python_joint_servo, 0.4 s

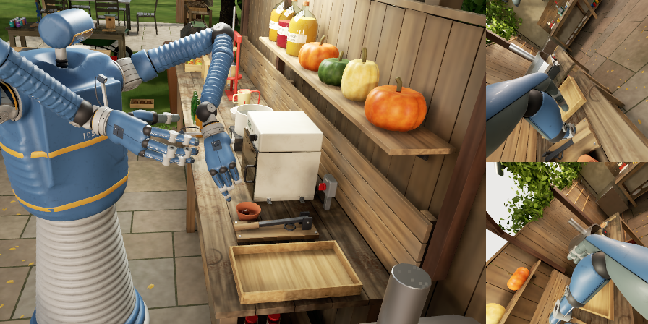R joints 143 29 39 141 8 61 43, 628 -14 519, 49 86 -15, 85 -51 -10, 154, tips 26 -17 196, 37 167 199, 7 168 200, -22 168 194. L joints 127 44 37 125 44 36 -126, 639 231 202, 26 23 -94, -70 71 -2, 24, tips 26 -40 198, 28 -110 200, 10 -70 120, -18 -64 106. Torso joints 388. Camera 1444 -928 1018, -48 76 -44, 82 57 7
right.servo_j([2.493, 0.504, 0.686, 2.460, 0.134, 1.072, 0.751])
right.gripper.move(0.154)
right.move_thumb(0.026, -0.017, 0.196)
right.move_index(0.037, 0.167, 0.199)
right.move_middle(0.007, 0.168, 0.200)
right.move_ring(-0.022, 0.168, 0.194)
left.servo_j([2.215, 0.767, 0.648, 2.184, 0.773, 0.629, -2.194])
left.gripper.move(0.024)
left.move_thumb(0.026, -0.040, 0.198)
left.move_index(0.028, -0.110, 0.200)
left.move_middle(0.010, -0.070, 0.120)
left.move_ring(-0.018, -0.064, 0.106)
torso.move(0.388)

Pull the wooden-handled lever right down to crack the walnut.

finish()
